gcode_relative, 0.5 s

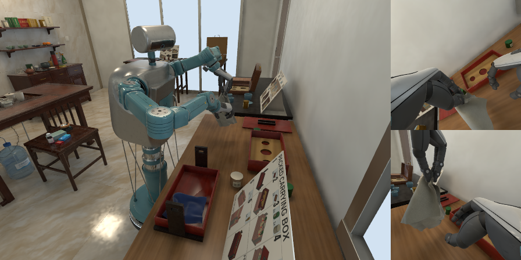R 461 -15 222, -17 54 -83, 90 42 9, 32, tips 15 25 124, 21 71 125, 4 73 125. L 458 86 322, 0 1 -100, -99 -17 0, 0, tips 17 -40 125, 23 -51 126, 4 -46 125. Base. Camera 592 -1000 664, -24 85 -47, 96 26 -3

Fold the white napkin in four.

T1 G91 G1 X-9.2 Y65.5 Z4.5 A1.7 B-1.9 C6.2 S36.2
T1 M100 (thumb) 0.0 -3.3 0.1
T1 M100 (index) 0.0 2.2 0.0
T2 G91 G1 X0.0 Y0.0 Z0.0 A0.0 B0.0 C0.0 S0.2
